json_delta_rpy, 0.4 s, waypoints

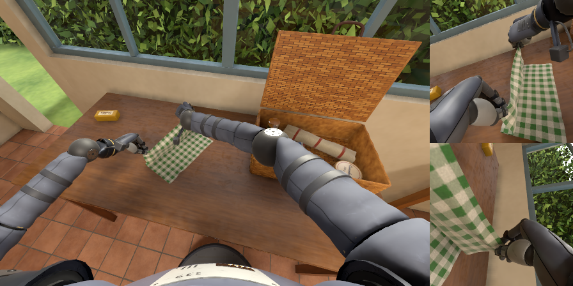R 721 122 127, 58 -30 -76, 60 79 14, 0, tips 17 49 124, 23 58 127, 4 45 124, -12 47 122, -28 49 109. L 516 291 127, 6 -35 -94, -99 9 -10, 0, tips 15 -44 124, 19 -53 126, 4 -47 125, -13 -47 121, -27 -50 110. Base. Head 0 52. Camera 125 0 685, 62 0 -79, 0 -100 0

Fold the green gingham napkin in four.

{"right": {"position": {"x": -10.9, "y": -13.3, "z": -13.4}, "rotation": {"roll": 2.8, "pitch": 0.0, "yaw": 0.3}, "thumb": {"thumb_x": 0.7, "thumb_y": 18.9, "thumb_z": -8.1}, "index": {"index_x": -2.5, "index_y": -18.7, "index_z": -6.3}, "middle": {"middle_x": 0.5, "middle_y": -3.9, "middle_z": -2.4}, "little": {"little_x": 0.1, "little_y": 0.0, "little_z": 0.0}}, "left": {"position": {"x": -10.3, "y": -13.6, "z": -13.3}, "rotation": {"roll": 0.0, "pitch": -1.2, "yaw": 0.1}, "thumb": {"thumb_x": 2.6, "thumb_y": -19.9, "thumb_z": -9.2}, "index": {"index_x": 0.1, "index_y": 15.5, "index_z": -6.3}, "middle": {"middle_x": 0.7, "middle_y": 5.3, "middle_z": -2.9}, "ring": {"ring_x": 0.1, "ring_y": -0.2, "ring_z": -0.3}}}
